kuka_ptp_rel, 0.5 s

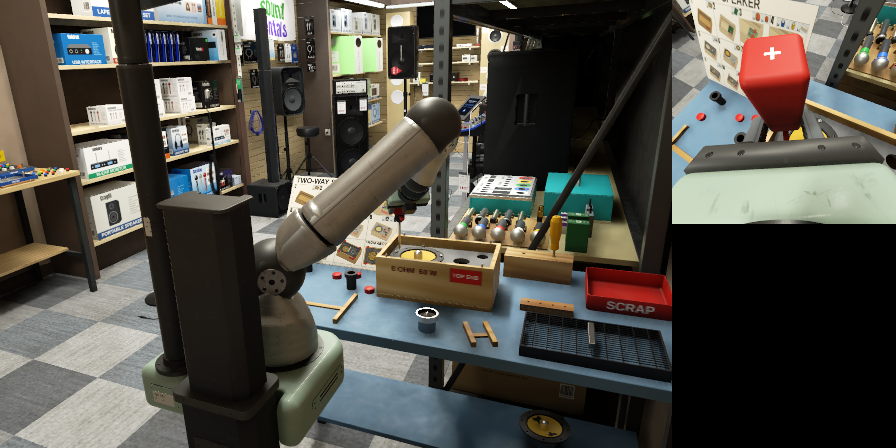R joints 63 49 65 108 -6 9 -50, 661 -46 240, 68 43 -60, 53 -85 0, 42. Torso joints 547. Base. Camera -688 -463 655, 86 40 -31, 40 -91 -4

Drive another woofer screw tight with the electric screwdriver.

PTP_REL {A1 -1.61, A2 -0.09, A3 -0.88, A4 -0.28, A5 0.13, A6 -0.77, A7 0.50}
GRIP(32.3)
